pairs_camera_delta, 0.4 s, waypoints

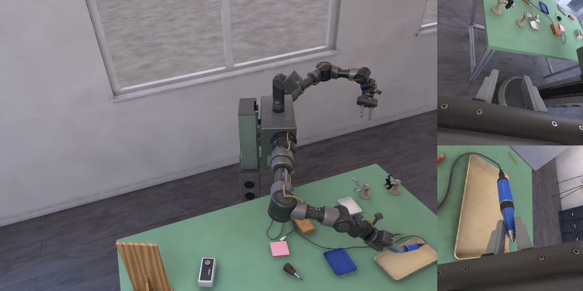R 726 425 1399, 86 50 13, 33 -33 -88, 17. L 883 -175 2065, -20 94 -29, -97 -24 -11, 42. Base. Camera 1319, -9 -81 -57

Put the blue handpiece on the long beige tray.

R: position x=+4 y=+45 z=+30 rotation rx=+12.8 ry=+0.7 rz=+1.4 grip=-17 | L: position x=+0 y=+0 z=+0 | base forward=+0 left=+0 turn_left=+0.0
